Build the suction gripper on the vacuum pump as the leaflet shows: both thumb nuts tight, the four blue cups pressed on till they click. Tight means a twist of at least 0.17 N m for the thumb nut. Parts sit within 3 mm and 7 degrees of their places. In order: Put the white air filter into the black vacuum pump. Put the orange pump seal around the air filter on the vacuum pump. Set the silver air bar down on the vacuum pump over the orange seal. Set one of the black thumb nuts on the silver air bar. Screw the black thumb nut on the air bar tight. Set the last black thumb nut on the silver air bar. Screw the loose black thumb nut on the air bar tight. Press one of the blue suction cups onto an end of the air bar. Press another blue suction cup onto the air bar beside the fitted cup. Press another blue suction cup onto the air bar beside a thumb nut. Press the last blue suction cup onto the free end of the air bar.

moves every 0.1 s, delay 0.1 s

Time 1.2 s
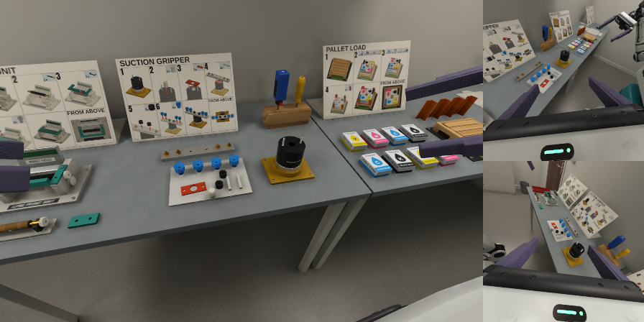C544 R572550326421551533528482594128e628573255 L436545295566554552573472437128e372563211

hold
B504500495
B514500481
B526499463
R500501502 B537498449
R501501501 L501501503 B543498441
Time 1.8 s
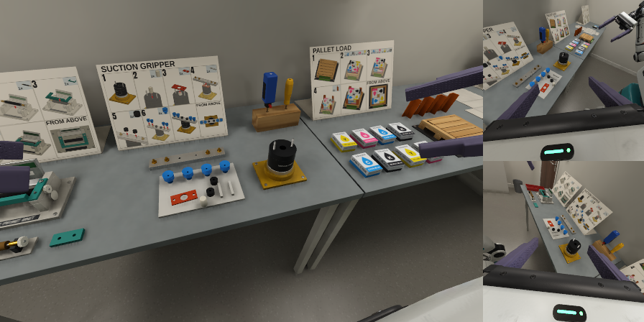C544 R572550326421551533528482594128e628573255 L436545295566553553573472437128e373563206

B544498439
B541498443
B533498453
B522499468
B509500486
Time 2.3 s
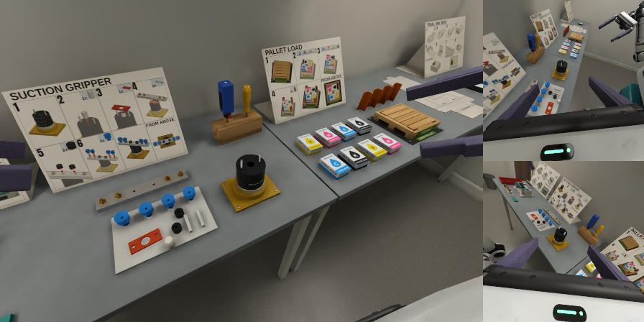C544 R572550325421551533528482594128e628573254 L436545295566554552572471437128e373563208

R499499499 L499499497
L499499497
hold
hold
hold
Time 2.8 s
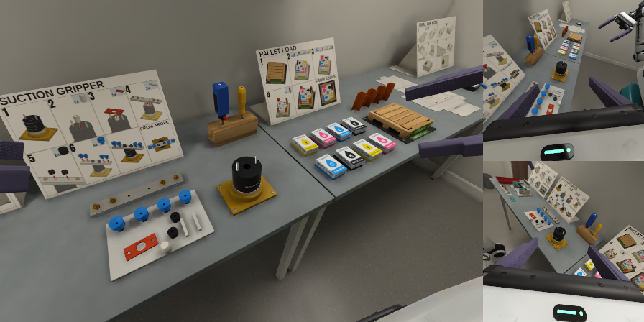C544 R572550326421551533528482594128e628573255 L436545295566554552573472437128e372563211

hold
L502513505499500502460
L504529511497499504460
L508541513496500506460
L512548513495501508500
L517552510495502510460
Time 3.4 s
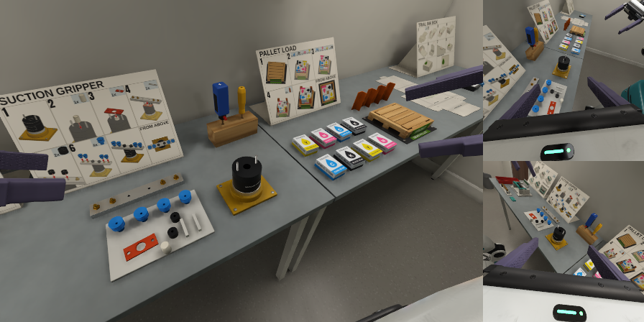C544 R572550326421551533528482594128e628573255 L438556299563559550574473438111e374566212

L520552507495504512460
L522551504495505514462
L522550503496506516500
L521549503498506517500
L517549503499506517500
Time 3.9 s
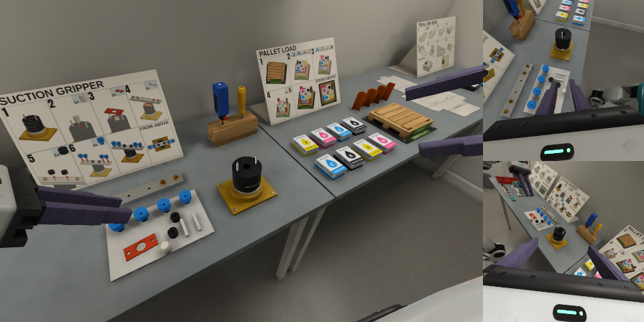C544 R572550326421551533528482594128e628573255 L449585303550577539574485434033e378572223

L512549503499504513500
L507546503500502508500
L503534502500501504500
L500521501
L500510500
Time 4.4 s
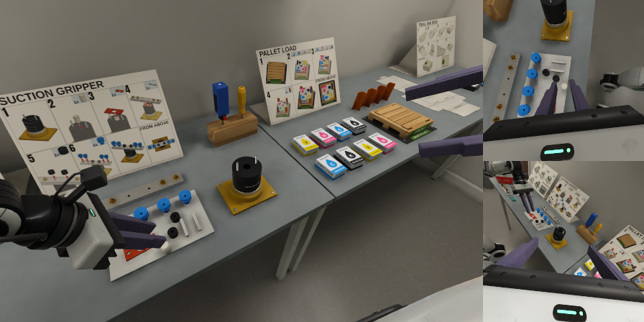C544 R572550326421551533528482594128e628573255 L455610304536587535571500429033e384579229

hold
L500500500
hold
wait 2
L503509502
L505517504
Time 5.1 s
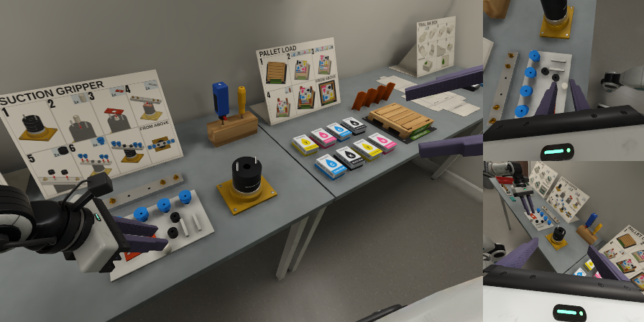C544 R572550326421551533528482594128e628573255 L455613305535587535571500429033e384580228

L505519504
L504516503
L502513502501500501500
L500510501
hold
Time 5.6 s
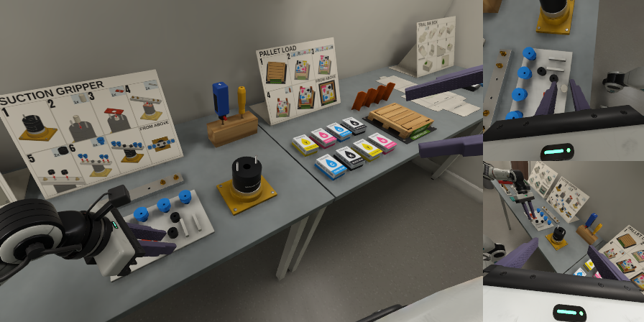C544 R572550326421551533528482594128e628573255 L457622306535587535571501429033e387584227

hold
hold
hold
hold
L500500500500500500467
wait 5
